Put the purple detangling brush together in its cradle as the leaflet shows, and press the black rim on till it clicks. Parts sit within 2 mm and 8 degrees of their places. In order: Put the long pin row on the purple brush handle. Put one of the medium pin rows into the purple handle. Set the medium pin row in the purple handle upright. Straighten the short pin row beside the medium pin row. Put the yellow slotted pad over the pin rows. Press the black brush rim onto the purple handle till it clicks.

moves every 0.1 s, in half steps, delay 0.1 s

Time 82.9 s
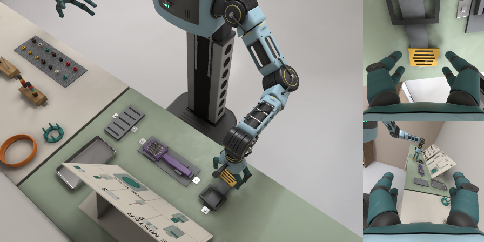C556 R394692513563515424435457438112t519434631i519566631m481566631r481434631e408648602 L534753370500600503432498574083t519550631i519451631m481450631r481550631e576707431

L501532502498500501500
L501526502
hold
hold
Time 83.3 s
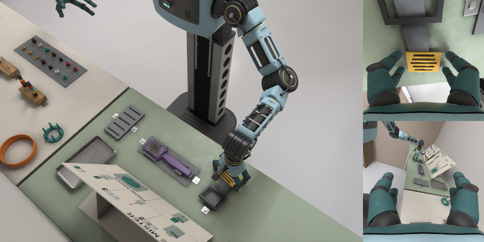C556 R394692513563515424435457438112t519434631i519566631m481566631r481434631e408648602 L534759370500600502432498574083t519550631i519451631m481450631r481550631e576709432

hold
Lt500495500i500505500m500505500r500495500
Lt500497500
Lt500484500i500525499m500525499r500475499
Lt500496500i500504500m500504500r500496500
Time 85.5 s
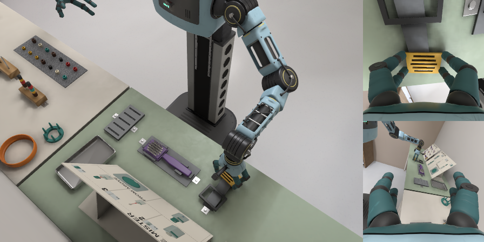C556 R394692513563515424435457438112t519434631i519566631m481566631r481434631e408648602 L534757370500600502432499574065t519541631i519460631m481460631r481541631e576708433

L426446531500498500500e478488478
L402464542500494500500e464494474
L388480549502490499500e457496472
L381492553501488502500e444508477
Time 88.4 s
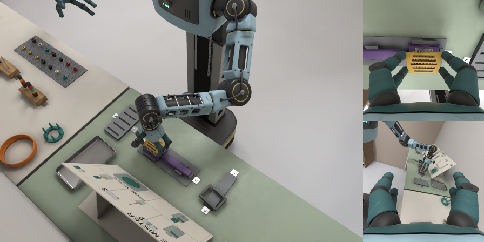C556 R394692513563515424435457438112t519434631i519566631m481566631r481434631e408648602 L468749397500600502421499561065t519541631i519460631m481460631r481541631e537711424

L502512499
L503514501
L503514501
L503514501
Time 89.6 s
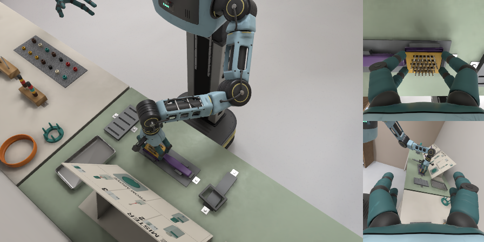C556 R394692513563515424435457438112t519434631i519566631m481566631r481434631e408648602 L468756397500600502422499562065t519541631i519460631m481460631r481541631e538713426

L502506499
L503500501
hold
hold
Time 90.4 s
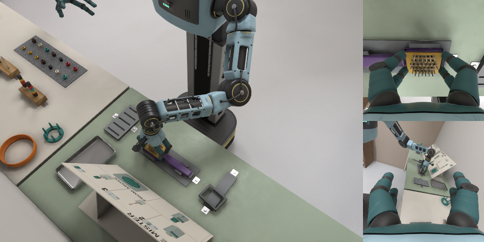C556 R394692513563515424435457438112t519434631i519566631m481566631r481434631e408648602 L468757397500600502422499562065t519541631i519460631m481460631r481541631e538713426

L502500499t500495500i500508500m500508500r500492500
Lt500501500i500499500m500499500r500501500
Lt500502500i500497500m500497500r500502500
Lt500504500i500496500m500496500r500504500
hold
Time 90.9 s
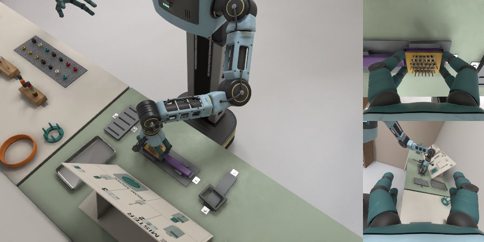C556 R394692513563515424435457438112t519434631i519566631m481566631r481434631e408648602 L467757397500600502422499562069t519543631i519458631m481458631r481543631e537713426

Lt500502500r500502500
L504486501
L504466501t500501500i500499500m500498500r500501500
L517450488t500508500i500491500m500491500r500509500
L538446468m500491500
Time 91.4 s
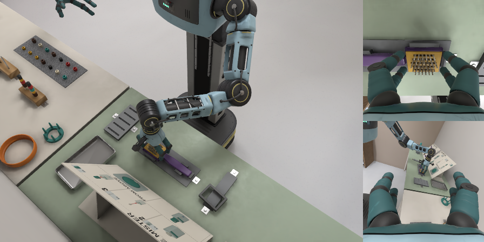C556 R394692513563515424435457438112t519434631i519566631m481566631r481434631e408648602 L468755397500600502422499562073t519545631i519456631m481455631r481545631e538713425

L563458443502502499500
L582472426502504499500
L592486416502506499500t500501500
L597492412
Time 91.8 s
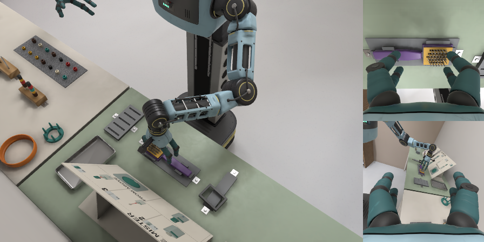C556 R394692513563515424435457438112t519434631i519566631m481566631r481434631e408648602 L476747389500600502422498563089t519553631i519448631m481447631r481553631e543709423

L597494412500504500500
L599496412497504499500
L597496412497506499500
L597496412
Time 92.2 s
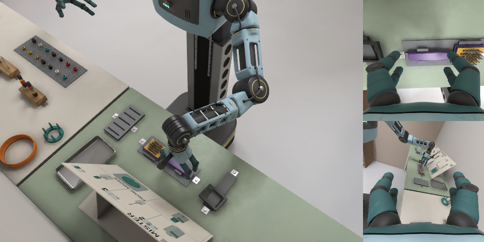C556 R394692513563515423435457438112t519434631i519566631m481566631r481434631e408648602 L492746374500600503424498565090t519553631i519447631m481447631r481553631e551705421

L592496416500506500500
L586498424i500499500
L573502435499506498500
L564508445
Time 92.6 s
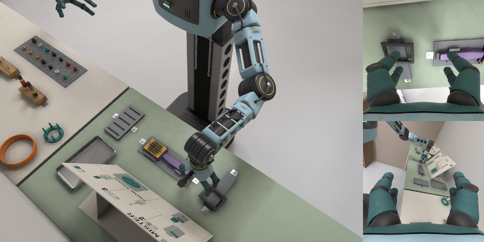C556 R394692513563515423435457438112t519434631i519566631m481566631r481434631e408648602 L508746360500600503426497567090t519553631i519447631m481447631r481553631e554700419

L548512456497504499500
L536516469497504499500
L523514482
hold
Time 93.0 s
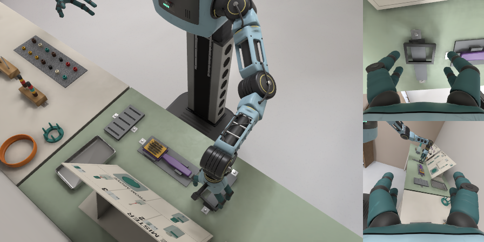C556 R394692513563515423435457438112t519434631i519566631m481566631r481434631e408648602 L517747352500600504428498569091t519553631i519447631m481447631r481553631e553697417

L505502496
hold
hold
hold
hold
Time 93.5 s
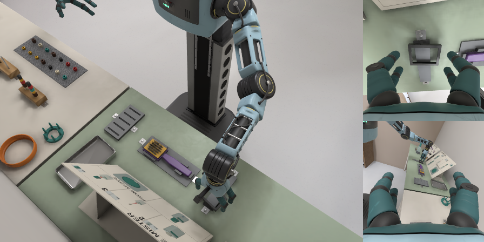C556 R394692513563515424435457438112t519434631i519566631m481566631r481434631e408648602 L519749350501600503428499570091t519553631i519447631m481447631r481553631e553697417

hold
hold
L501498504
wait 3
L499512504
L499524504
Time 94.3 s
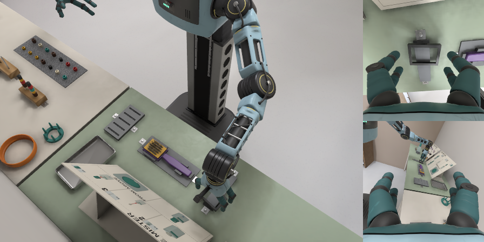C556 R394692513563515424435457438112t519434631i519566631m481566631r481434631e408648602 L519749350501600503428499570091t519553631i519447631m481447631r481553631e553697417

L499536504e499506504
L501538504
L501536504498500501500
L501528502
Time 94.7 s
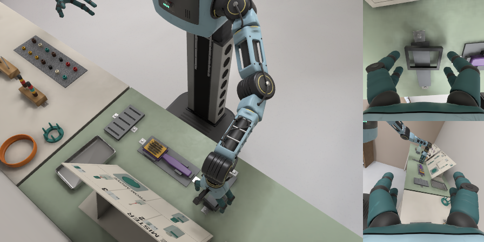C556 R394692513563515424435457438112t519434631i519566631m481566631r481434631e408648602 L518755351501600503428499570091t519553631i519447631m481447631r481553631e553698418

L501516502
hold
hold
Lt500494500i500505500m500506500r500494500
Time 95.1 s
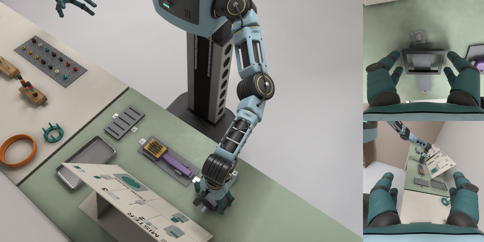C556 R394692513563515424435457438112t519434631i519566631m481566631r481434631e408648602 L518758351501600502428499570091t519553631i519447631m481447631r481553631e553699418

Lt500488500i500511500m500512500r500488500
Lm500511500r500489500
Lt500496500i500506500m500507500r500493500
Lt500484499i500526498m500526498r500475498
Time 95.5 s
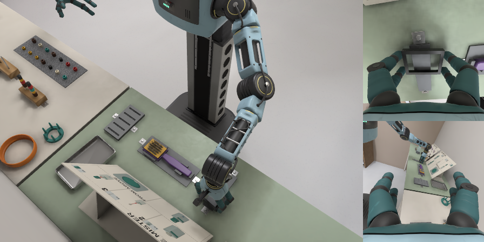C556 R394692513563515424435457438112t519434631i519566631m481566631r481434631e408648602 L518758351501600502428499570075t519545631i519454631m481454631r481545631e553700418

Lt500469494i500547488m500547488r500454488
Lt500460490i500558479m500558478r500442478
Lt500462491i500556480m500556479r500444479
Lt500467493i500552484m500552483r500449484
Lt500471495i500546488m500546487r500455488
Lt500474496i500542490m500542490r500459490
Lt500476497i500539492m500539492r500462492
Lt500477497i500537493m500538492r500464493
Lt500478497i500536493m500537493r500465493
hold
L501488502t500478498i500536494r500465494
L501470502
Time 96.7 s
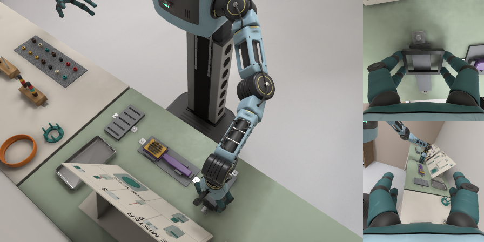C556 R394692513563515424435457438112t519434631i519566631m481566631r481434631e408648602 L518758351501600502428499570071t519543631i519455631m481456631r481543631e553700418

L488454515
L467446534
L443454557500498500500t500476497i500538493m500538492r500463493
L426468574
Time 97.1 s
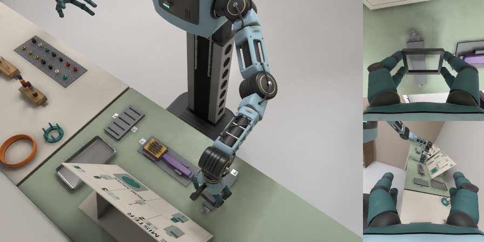C556 R394692513563515424435457438112t519434631i519566631m481566631r481434631e408648602 L515750354500600501428499570072t519543631i519455632m481456631r481543631e554699418

L414484584502496499500
L408492588503494501500
L406498591503494501500
L406500591503494501500e467522507
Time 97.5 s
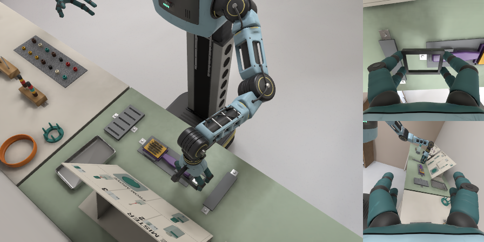C556 R394692513563515424435457438112t519434631i519566631m481566631r481434631e408648602 L502747365501600501427500568071t519543631i519455632m481456631r481543631e554702420

L406500591503494501500
L408500590
L413500585503494501500
L419500578
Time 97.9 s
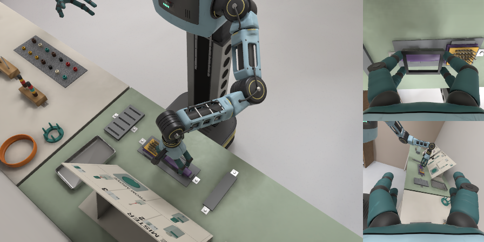C556 R394692513563515424435457438112t519434631i519566631m481566631r481434631e408648602 L486747380501600502425499566071t519543631i519455632m481456631r481543631e548706421

L430500568500496500500
L440502560
L453502548500498500500
L464504538
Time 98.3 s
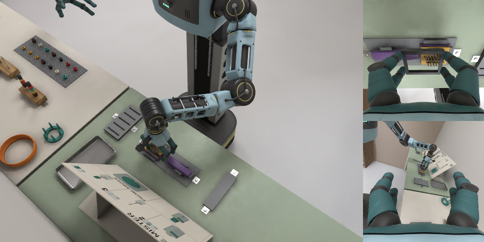C556 R394692513563515424435457438112t519434631i519566631m481566631r481434631e408648602 L472748393501600502423500564071t519543631i519455632m481456631r481543631e540710423

L475504525
L488502515t500477497i500537493r500464493
L497500505501500502500
hold
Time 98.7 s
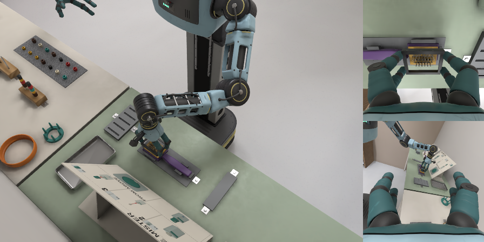C556 R394692513563515424435457438112t519434631i519566631m481566631r481434631e408648602 L467748397501600502423499563071t519543631i519455631m481456631r481543631e536711424

hold
hold
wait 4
L504502499
L504506501i500536493m500537492
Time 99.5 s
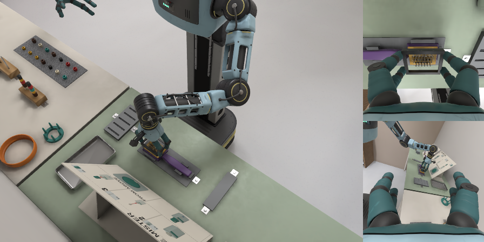C556 R394692513563515424435457438112t519434631i519566631m481566631r481434631e408648602 L467748397500600502423499563071t519543631i519455631m481456631r481543631e536711424

L504512501
L503514501502500499500
L503514501
L503514501
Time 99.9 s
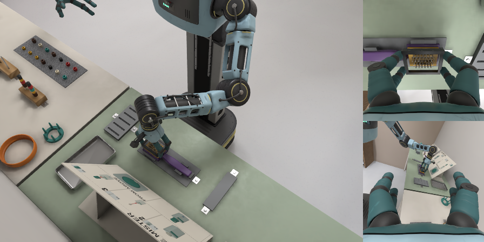C556 R394692513563515424435457438112t519434631i519566631m481566631r481434631e408648602 L467750397500600503423499563071t519543631i519455631m481456631r481543631e536712425

L503514501
L503512501498500501500
L503508503494500500500
L504506505487500500500
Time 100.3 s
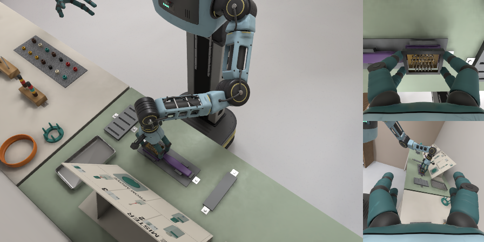C556 R394692513563515424435457438112t519434631i519566631m481566631r481434631e408648602 L467753397501600503423499563071t519543631i519455631m481456631r481543631e536712425

L504504507482500502500
L504502507479500501500
L504502505479498501500
L504502505482498502500
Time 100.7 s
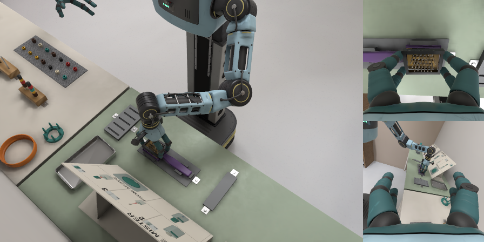C556 R394692513563515424435457438112t519434631i519566631m481566631r481434631e408648602 L468753398500600492423505563071t519543631i519455631m481456631r481543631e538713426

L503502501
L501500497
L502500493
L502500493504500499500
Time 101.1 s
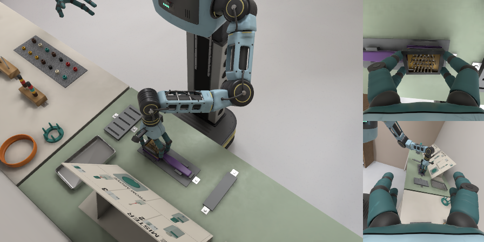C556 R394692513563515424435457438112t519434631i519566631m481566631r481434631e408648602 L468754398500599486422509562071t519543631i519455631m481456631r481543631e540714426

L502502493513502500500t500478498i500536494m500536493r500465493
L503506490519502500500
L503508490523502499500
L504508492521500499500t500476497i500537493m500538492r500463492
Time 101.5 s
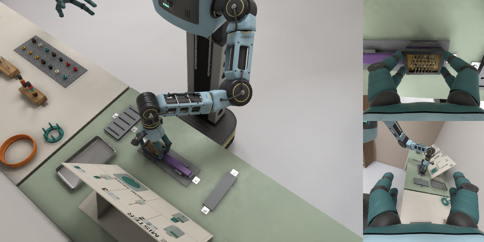C556 R394692513563515423434457438112t519434631i519566631m481566631r481434631e408648602 L467754397500600493423504563072t519543631i519456631m481456631r481544631e539714426

L503508497516500499500t500475497i500539492m500539492r500461492
Le494492496
hold
L504502499502500499500
